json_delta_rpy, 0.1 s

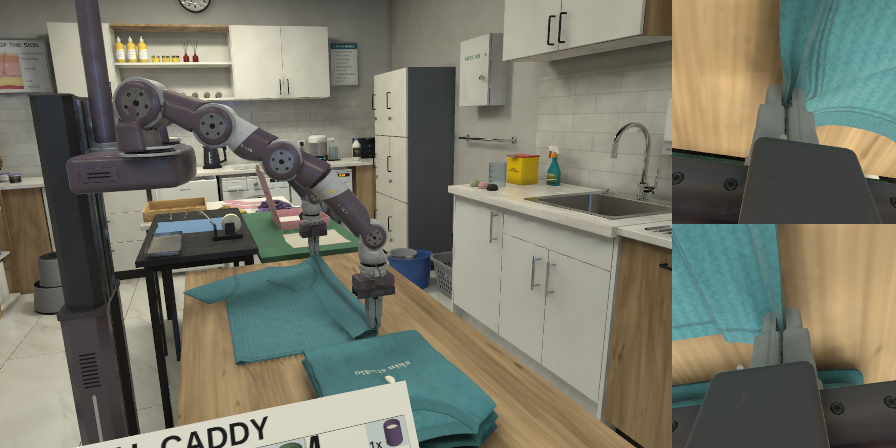R 542 -299 847, 0 0 -100, 100 2 0, 6. L 539 319 849, 1 0 -100, -100 -1 -1, 6. Base. Camera 169 -1315 1346, 26 94 -22, 96 -28 -4

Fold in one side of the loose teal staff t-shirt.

{"right": {"grip": 0.08}}
